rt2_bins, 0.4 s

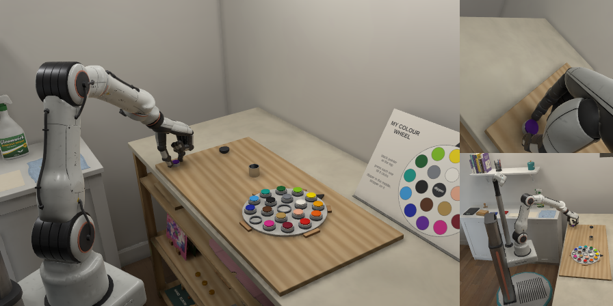R 659 200 39, 0 0 -100, 100 -10 0, 13, tips 22 43 177, 22 91 178, 9 62 106, -14 57 94, -30 56 84. Base. Camera -442 -905 805, 71 55 -44, 58 -81 -7

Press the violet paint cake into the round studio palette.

0 126 121 148 128 128 123 255 129 133 126 129 123 126 128 127 123 128 128 123 129 128 124 128 128 128
